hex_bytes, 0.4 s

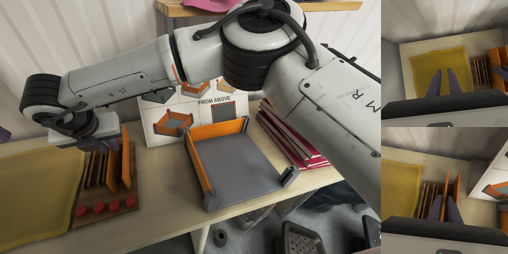R -244 362 307, -13 91 40, 96 0 30, 20. L -480 273 269, -7 97 24, 96 0 28, 20. Base. Head -15 42. Camera 437, 0 67 74, 100 0 0

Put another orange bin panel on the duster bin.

7CD7F786F800800800D73800800800800800800D77800800800800800
